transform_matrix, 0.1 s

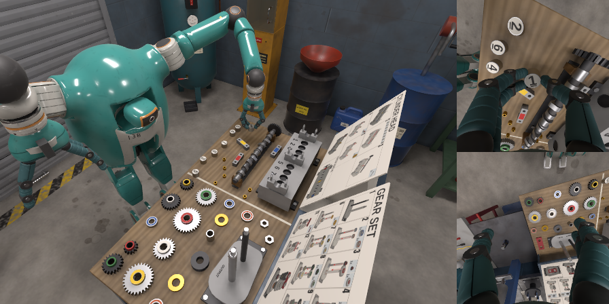R 418 -319 1205, 0 0 -100, 0 100 0, 126, tips 0 -75 146, 12 74 147, -12 74 147. L 344 414 897, 0 0 -100, 86 50 0, 20, tips 0 20 145, 12 -16 146, -12 -18 147. Base. Camera 901 -342 1629, -49 53 -70, 73 69 1
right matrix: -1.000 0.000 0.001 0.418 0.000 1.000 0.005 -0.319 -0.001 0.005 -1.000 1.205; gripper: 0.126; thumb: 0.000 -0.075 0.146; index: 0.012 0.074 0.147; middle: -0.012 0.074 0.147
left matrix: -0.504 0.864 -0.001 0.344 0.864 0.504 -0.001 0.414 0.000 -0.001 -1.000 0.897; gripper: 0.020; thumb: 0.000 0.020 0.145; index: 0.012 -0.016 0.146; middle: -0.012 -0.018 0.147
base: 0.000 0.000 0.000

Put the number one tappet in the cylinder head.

right matrix: -1.000 0.000 0.001 0.418 0.000 1.000 0.005 -0.319 -0.001 0.005 -1.000 1.204
left matrix: -0.480 0.877 -0.002 0.385 0.877 0.480 -0.001 0.421 0.000 -0.002 -1.000 0.932; gripper: 0.005; thumb: 0.000 0.011 0.142; index: 0.012 -0.009 0.144; middle: -0.012 -0.010 0.145
